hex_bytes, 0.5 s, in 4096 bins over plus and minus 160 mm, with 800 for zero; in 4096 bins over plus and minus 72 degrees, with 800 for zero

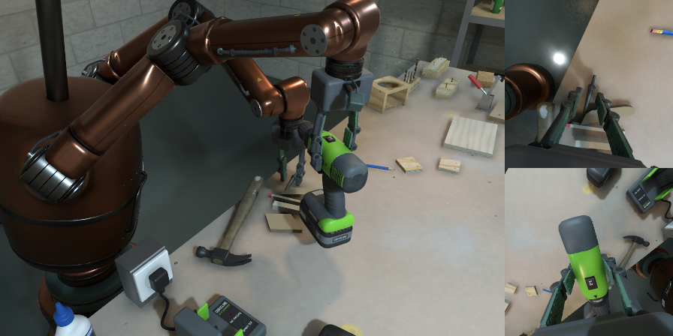R 148 454 676, -2 100 4, -94 0 -35, 56. L 95 695 934, 4 100 8, 89 0 -46, 34. Camera 722, -1 58 81, 100 2 0

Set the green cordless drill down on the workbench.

800800800800800800A95801800833800800800C0C
